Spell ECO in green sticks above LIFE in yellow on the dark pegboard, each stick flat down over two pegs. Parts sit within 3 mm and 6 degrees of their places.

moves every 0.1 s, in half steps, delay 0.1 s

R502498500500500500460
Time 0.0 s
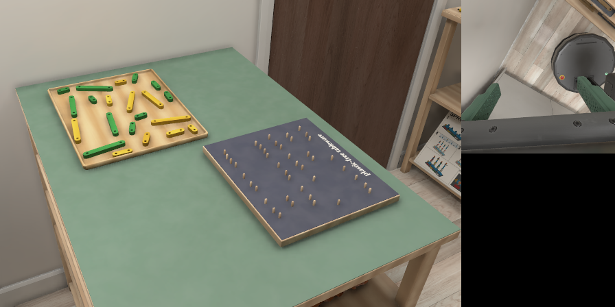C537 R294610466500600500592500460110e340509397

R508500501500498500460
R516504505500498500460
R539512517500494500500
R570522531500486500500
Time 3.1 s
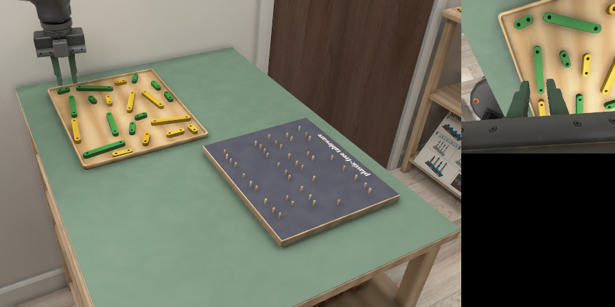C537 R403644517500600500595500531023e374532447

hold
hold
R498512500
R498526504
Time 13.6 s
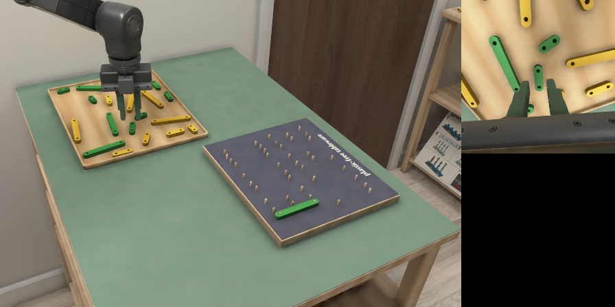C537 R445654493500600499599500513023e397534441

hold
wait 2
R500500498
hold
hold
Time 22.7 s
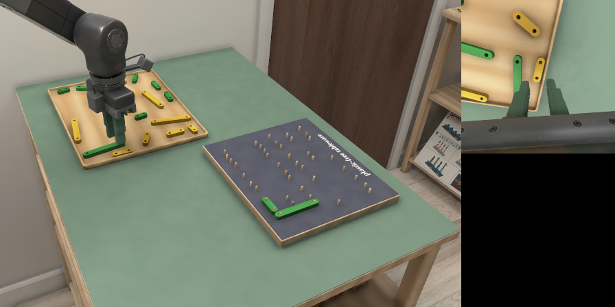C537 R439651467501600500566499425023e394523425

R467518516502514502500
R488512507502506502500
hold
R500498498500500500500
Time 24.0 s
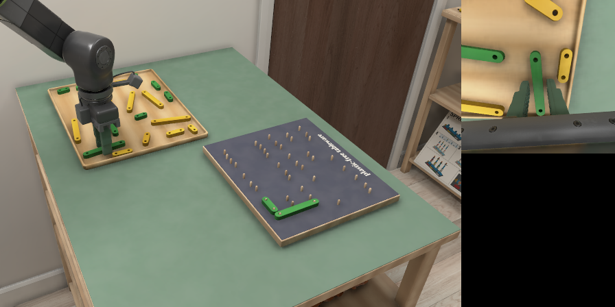C537 R433661470500600500557500418023e393527433

R498498500500500500476
hold
hold
R500500498
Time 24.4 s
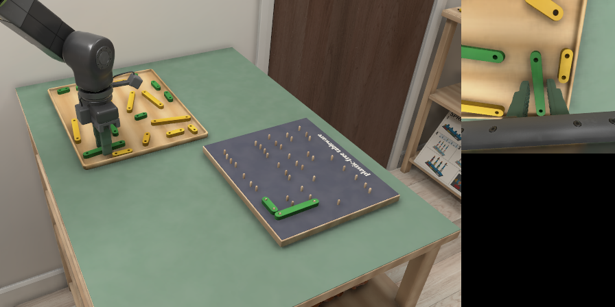C537 R433661470500600500557500418023e393527433

hold
hold
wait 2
R498480498
R500460498
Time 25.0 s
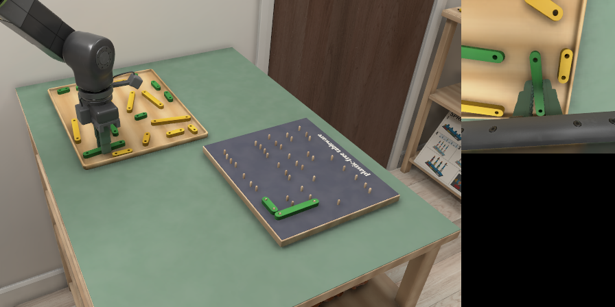C537 R433661470500600500557500418012e393527433

R510452497
R524456494
R555464490500502500500
R589472486500504500500
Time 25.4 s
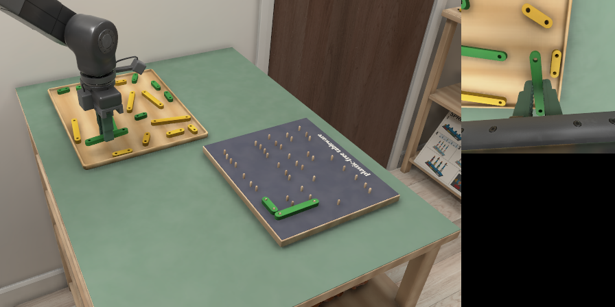C537 R437651470500600500556500417012e392523428

R611484482500504500500
R619494480500506498500
R621498480500506498500
R623498482500504498500
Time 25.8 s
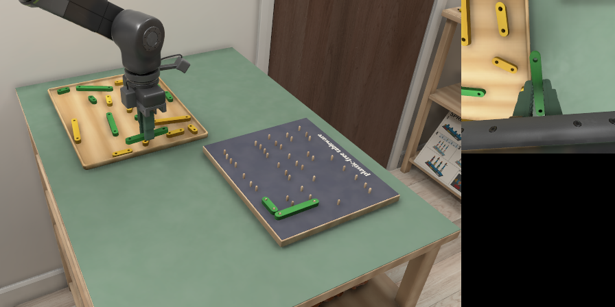C537 R462649466500600500553500415012e403527426

R623498482500504498500
R623500480502506498500
R621500480502506500500
R619500482500504500500
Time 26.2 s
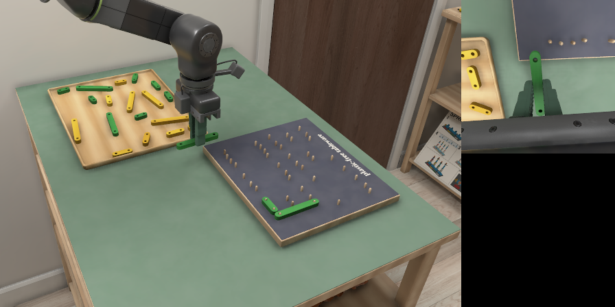C537 R489649462500600500550500413012e419537426

R611504482500504498500
R597510483500504498500
R563514490
R532516496500502498500
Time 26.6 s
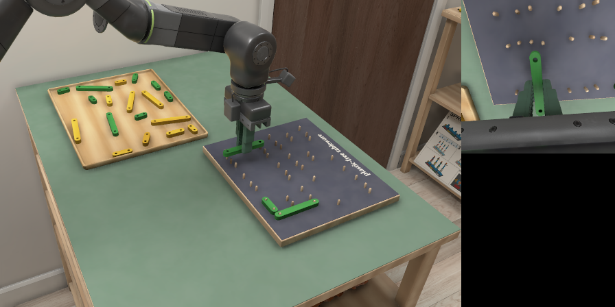C537 R513651458499600500547500412012e434551426

R510508497
hold
hold
R496498500
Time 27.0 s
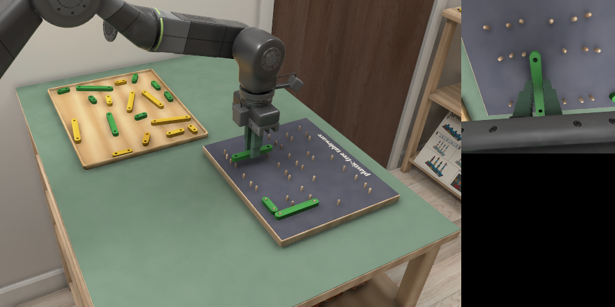C537 R515653458500600500547500412012e437555426

hold
R498502500
R498508498
R498514498
R498514500
R496514500
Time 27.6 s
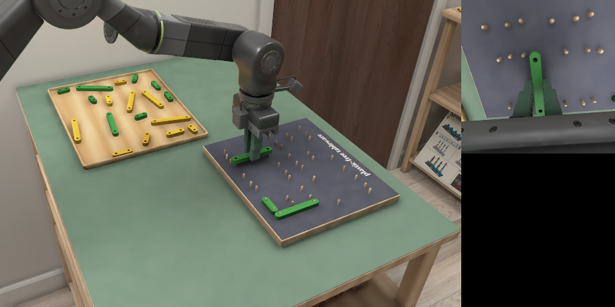C537 R515655458500600500547500412012e438556426

R496512498
R496508498
hold
hold
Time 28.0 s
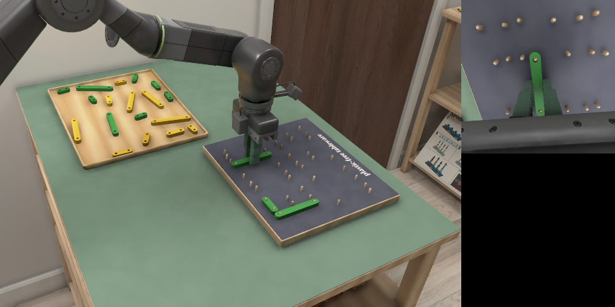C537 R515658458500600500547500412012e438557427

R496498500500500500511
hold
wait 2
R498498498
hold
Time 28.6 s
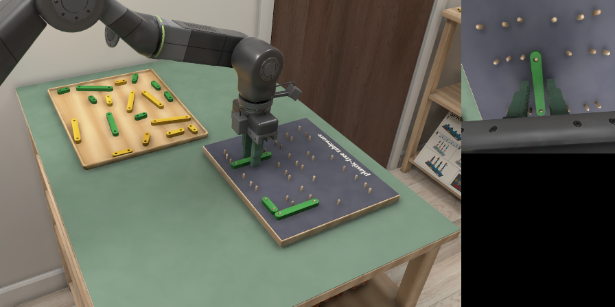C537 R515658458500600500547500412023e438557427

R498496498
R498480500
R496464500
R490464505
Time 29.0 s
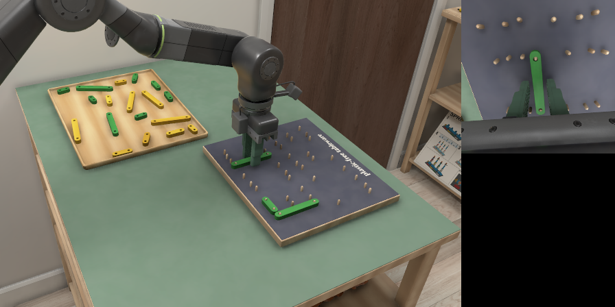C537 R515656458500600500547500412023e438556427

R479474513500502500500
R454482535500506500500
R432486555500510500500
R414490566500510500500
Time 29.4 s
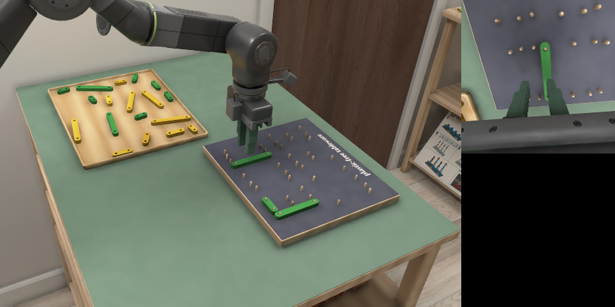C537 R510651462500600500545500411023e434552428

R407494571500512500500
R405496573500512500500
R405498573500512500500
R405500573500512500500
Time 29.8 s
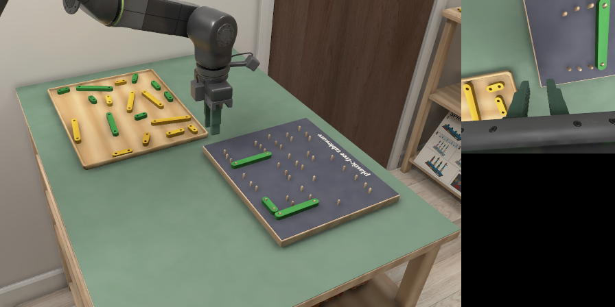C537 R491649478500600500537500407023e422546434

R405498573500512500500
R405498573502512500500
R405498573502512500500
R405498573500512502500
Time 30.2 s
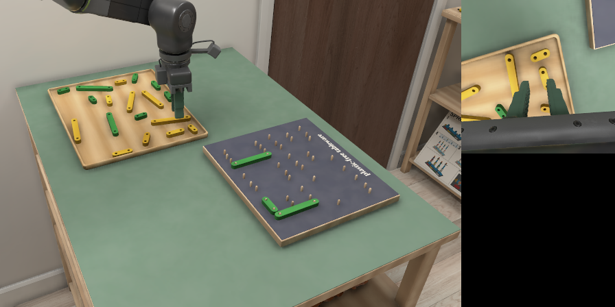C537 R470650494501600500528500404023e410543442

R405498575500510502500
R405498573500510500500
R405498573500512500500
R405498573502512500500
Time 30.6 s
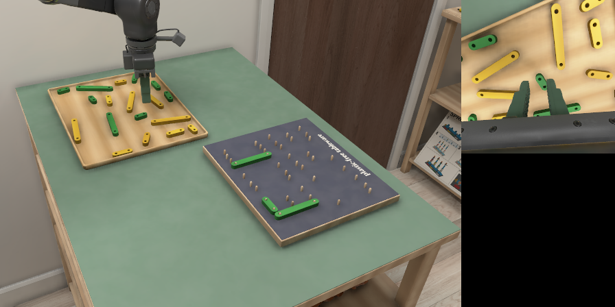C537 R449649511500600499519499402023e399543449

R407498572502512500500
R407500572500512500500
R409502572500512502500
R414506566502510502500
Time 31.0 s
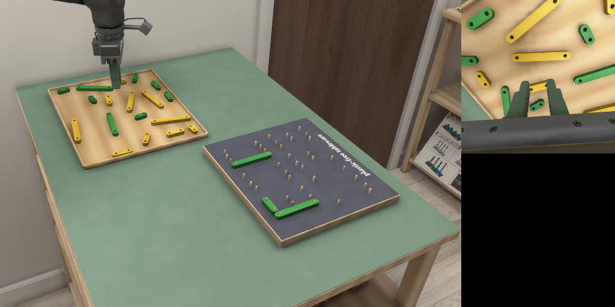C537 R428649527501600499510499400023e388546457

R424510557502510500500
R448516538
R475518520
R492512505500502502500
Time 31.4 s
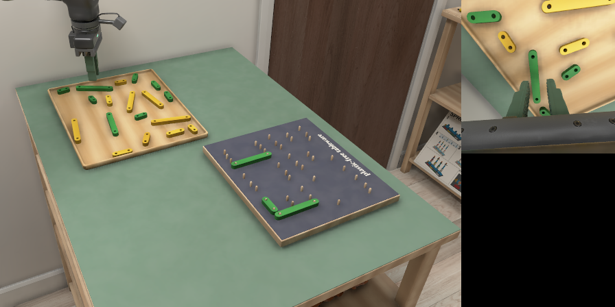C537 R412652540501600500503500400023e379552463

R498502500
hold
hold
hold
hold
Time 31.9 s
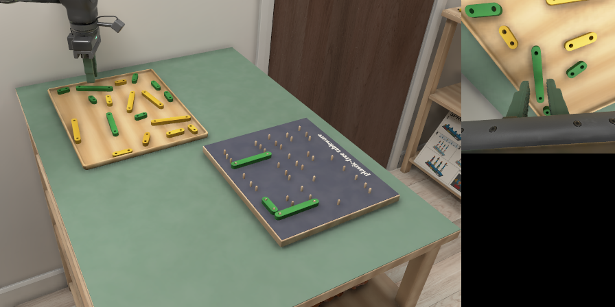C537 R411654541500600500502500400023e379553464

R502498496
R504498496
hold
hold
hold
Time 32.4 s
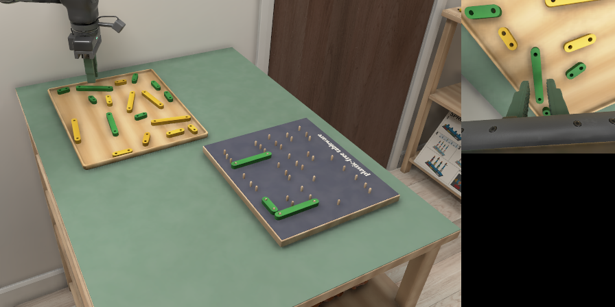C537 R412654540500600500502500400023e379553464

R500516498
R500532498
R500534498
R500528498
R500514498
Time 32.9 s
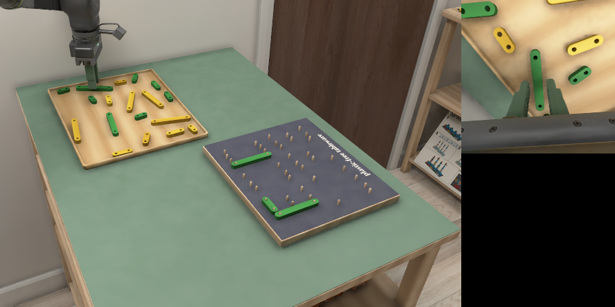C537 R412659540500600499502499400023e380556466

hold
R500498498
R500500498500500500476
hold
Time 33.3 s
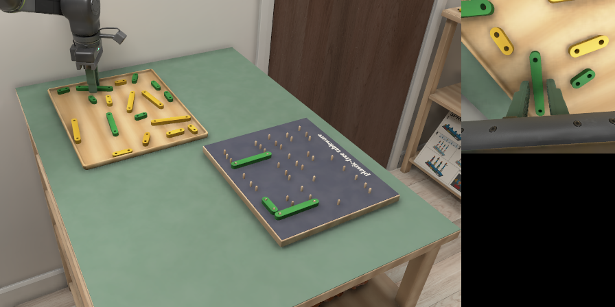C537 R412661541500600500502500400023e380557466

hold
hold
hold
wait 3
R500478498
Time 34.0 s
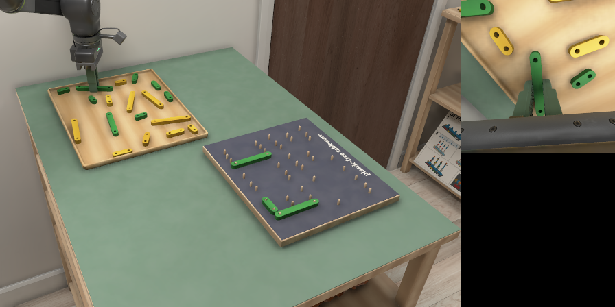C537 R412662541500600500502500400012e380557466

R502458498
R508450493
R519456483500498500500
R546464465500494500500
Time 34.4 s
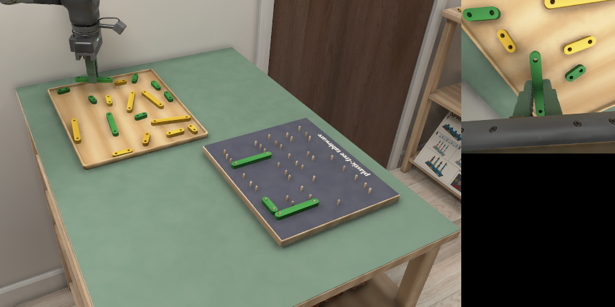C537 R413653540500600500502500400012e380554464

R571472447500490500500
R588484434500488500500
R595492427500488500500
R597496427500486500500
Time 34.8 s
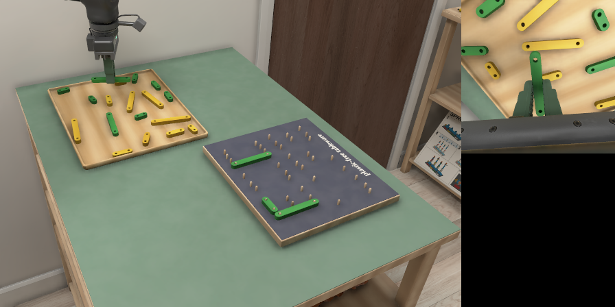C537 R429649528500600500510500401012e387547458

R597498427500486498500
R597500427500488498500
R597498427500488500500
R597498427500486500500
